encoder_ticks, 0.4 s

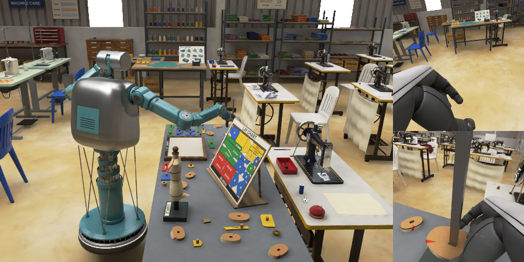R joints 19 64 6 74 54 -48 58, 547 -648 101, 51 28 -82, 48 -87 0, 42, tips 15 8 124, 15 85 125, 6 45 71. L joints 51 63 -13 123 47 -94 91, 538 371 283, 45 -34 -82, -64 -76 -3, 18, tips 15 -24 124, 15 -70 125, 7 -43 74. Torso joints 258. Base. Camera -1559 -1513 854, 83 45 -33, 48 -88 1
2260,2772,2119,2893,2657,1501,2713,42,15,8,124,15,85,125,6,45,71,2625,2762,1897,3446,2579,984,3084,18,15,-24,124,15,-70,125,7,-43,74,258,0,0,2048

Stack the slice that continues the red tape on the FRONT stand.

2248,2779,2131,2899,2665,1498,2712,42,15,8,124,15,85,125,6,44,74,2625,2763,1898,3447,2579,984,3084,18,15,-24,124,15,-70,125,7,-44,74,258,0,0,2048
